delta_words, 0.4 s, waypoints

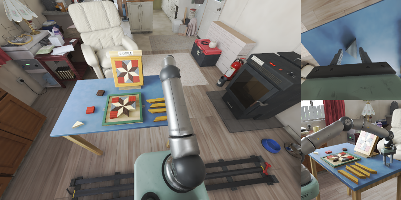R 146 661 737, 0 100 0, -13 0 -99, 53. Base. Camera 689, 0 78 62, 100 0 0

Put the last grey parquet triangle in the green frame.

R right 1 up 4 tipaway 0 close 19 B500500500
